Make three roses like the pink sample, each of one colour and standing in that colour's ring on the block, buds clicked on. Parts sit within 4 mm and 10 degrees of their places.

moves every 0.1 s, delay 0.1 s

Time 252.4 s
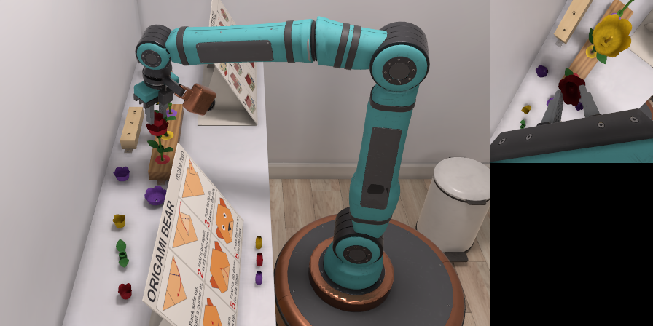C542 R439714533487598512568500574031

R501510500
hold
hold
hold
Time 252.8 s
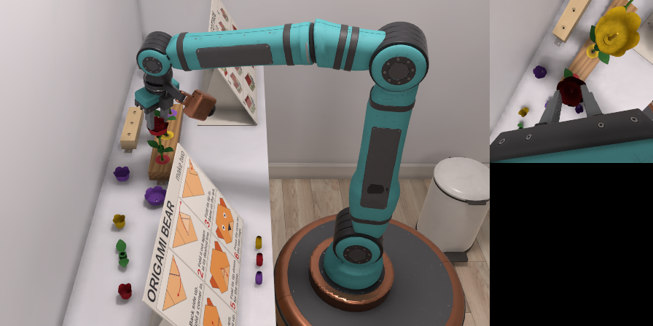C542 R439718533487598512568500574037

hold
hold
R501499499500500500513
hold
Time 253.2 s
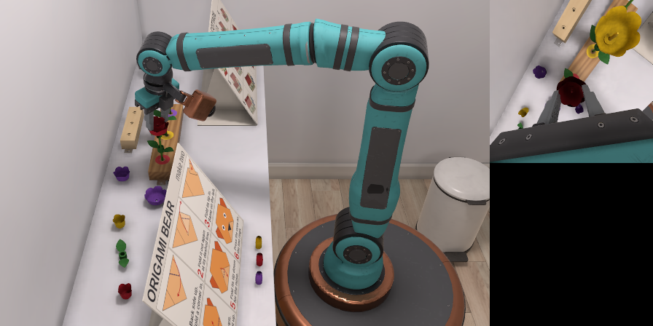C542 R439718533487598512568500574041

hold
hold
R501494501
R500485503500501500500
R500477512500505499500
